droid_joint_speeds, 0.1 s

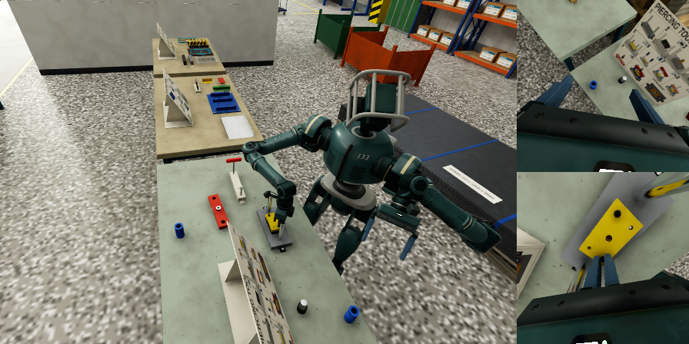R joints 75 31 -81 108 -103 94 142, 413 -88 74, 0 0 -100, -92 -39 -1, 8. L joints 91 67 -55 127 -107 102 61, 442 303 343, 66 12 -75, 18 -98 0, 104. Torso joints 419. Base. Camera 1081 326 1024, -58 -49 -65, -69 73 6

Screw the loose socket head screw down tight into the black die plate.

[-0.01, -0.01, 0.01, -0.01, 0.00, 0.01, 0.18, 0.79, 0.00, 0.00, 0.00, 0.00, 0.00, 0.00, 0.00, 0.06, 0.000, 0.000, 0.000, 0.00]
